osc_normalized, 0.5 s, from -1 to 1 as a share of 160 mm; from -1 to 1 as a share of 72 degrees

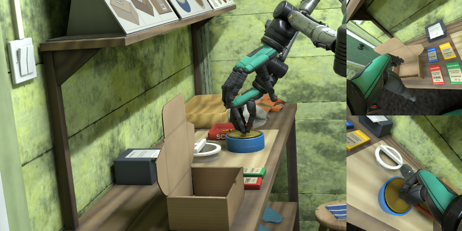R 382 -446 73, 2 0 -100, 94 -34 2, 1, tips 15 36 125, 21 49 125, 4 56 126, -13 47 122, -28 49 110. L 459 -45 248, 0 0 -100, -100 0 0, 96, tips 15 12 123, 21 -106 124, 4 -106 125, -13 -107 122, -28 -104 102. Camera 814 1314 532, -11 -97 -21, -99 14 -8

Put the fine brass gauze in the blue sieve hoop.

[-0.005, 0.002, -0.139, 0.000, 0.000, 0.000, 1.00, 0.000, 0.000, 0.000, 0.000, 0.000, 0.000, 0.000, 0.000, 0.000, 0.000, 0.000, 0.000, 0.000, 0.000, 0.000, 0.000, 0.000, 0.000, 0.000, 0.000, 0.000, -1.00, 0.000, 0.000, 0.000, 0.000, 0.000, 0.000, 0.000, 0.000, 0.000, 0.000, 0.000, 0.000, 0.000, 0.000, 0.000]
